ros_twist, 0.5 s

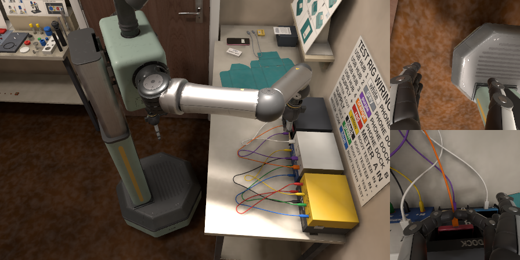R 594 -299 906, 1 6 -100, 38 92 6, 0, tips 0 -11 129, 23 84 142, 0 6 131, -23 83 142. L 97 255 470, 0 0 -100, 0 -100 0, 126, tips 0 76 145, 23 -74 147, 0 -74 147, -23 -74 147. Base. Camera -42 -901 1891, 21 58 -79, 93 -36 -2

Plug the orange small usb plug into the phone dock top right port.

right_twist: {linear: {x: 0.008, y: -0.004, z: 0.001}, angular: {x: 0.00, y: -0.01, z: 0.00}}
right_gripper: {position: 0.000}
right_thumb: {thumb_x: 0.000, thumb_y: 0.004, thumb_z: -0.001}
right_index: {index_x: 0.000, index_y: -0.006, index_z: 0.003}
right_middle: {middle_x: 0.000, middle_y: -0.002, middle_z: 0.000}
right_ring: {ring_x: 0.000, ring_y: -0.006, ring_z: 0.003}
left_twist: {linear: {x: 0.000, y: 0.001, z: 0.000}, angular: {x: 0.00, y: 0.00, z: 0.00}}
left_gripper: {position: 0.126}
left_thumb: {thumb_x: 0.000, thumb_y: 0.000, thumb_z: 0.000}
left_index: {index_x: 0.000, index_y: 0.000, index_z: 0.000}
left_middle: {middle_x: 0.000, middle_y: 0.000, middle_z: 0.000}
left_ring: {ring_x: 0.000, ring_y: 0.000, ring_z: 0.000}
cmd_vel: {linear: {x: -0.001, y: 0.000}, angular: {z: 0.000}}
